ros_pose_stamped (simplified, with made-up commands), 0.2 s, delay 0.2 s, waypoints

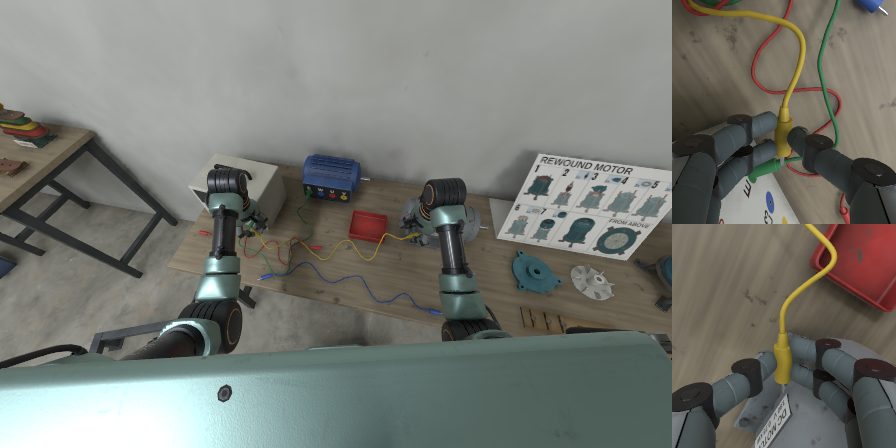R 479 -268 101, 12 -1 -99, 95 29 11, 8, tips 0 -13 145, 12 12 146, -12 11 147. L 524 241 90, 3 2 -100, -72 70 0, 7, tips 0 11 145, 12 -13 147, -12 -12 146. Base. Camera 122 -4 742, 54 -3 -84, -5 -100 0
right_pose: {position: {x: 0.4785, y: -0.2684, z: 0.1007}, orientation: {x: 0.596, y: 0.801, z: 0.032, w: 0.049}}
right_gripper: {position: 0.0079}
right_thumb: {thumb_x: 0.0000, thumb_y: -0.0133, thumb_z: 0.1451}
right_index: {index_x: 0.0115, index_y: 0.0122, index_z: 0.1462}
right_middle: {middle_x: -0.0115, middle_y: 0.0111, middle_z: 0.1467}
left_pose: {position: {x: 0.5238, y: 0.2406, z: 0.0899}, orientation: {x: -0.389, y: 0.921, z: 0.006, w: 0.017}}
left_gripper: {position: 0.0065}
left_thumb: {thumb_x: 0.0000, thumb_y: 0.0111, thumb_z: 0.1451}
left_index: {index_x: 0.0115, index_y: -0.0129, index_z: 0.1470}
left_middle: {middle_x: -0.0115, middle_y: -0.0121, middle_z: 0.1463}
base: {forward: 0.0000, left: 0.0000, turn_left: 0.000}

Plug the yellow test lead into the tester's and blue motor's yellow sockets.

right_pose: {position: {x: 0.5397, y: -0.1814, z: 0.0994}, orientation: {x: 0.428, y: 0.899, z: 0.076, w: 0.052}}
right_gripper: {position: 0.0000}
right_thumb: {thumb_x: 0.0000, thumb_y: 0.0009, thumb_z: 0.1388}
right_index: {index_x: 0.0115, index_y: 0.0014, index_z: 0.1421}
right_middle: {middle_x: -0.0115, middle_y: -0.0002, middle_z: 0.1422}
left_pose: {position: {x: 0.5371, y: 0.2992, z: 0.0877}, orientation: {x: -0.195, y: 0.981, z: 0.005, w: 0.018}}
left_gripper: {position: 0.0000}
left_thumb: {thumb_x: 0.0000, thumb_y: -0.0037, thumb_z: 0.1379}
left_index: {index_x: 0.0115, index_y: 0.0005, index_z: 0.1413}
left_middle: {middle_x: -0.0115, middle_y: -0.0005, middle_z: 0.1416}
base: {forward: -0.0008, left: -0.0003, turn_left: 0.000}
